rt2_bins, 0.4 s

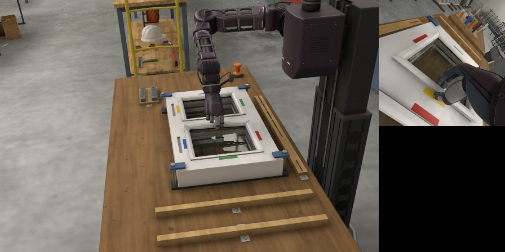R 387 76 924, 0 -16 -99, 0 99 -16, 14, tips 12 26 105, 20 52 106, 5 52 106, -8 36 47, -18 35 43. Base. Camera 595 1303 1675, -7 -85 -52, -99 12 -5

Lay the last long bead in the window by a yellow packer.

0 128 128 128 128 128 128 175 127 114 131 129 140 130 128 139 130 128 128 128 128 128 128 128 128 128
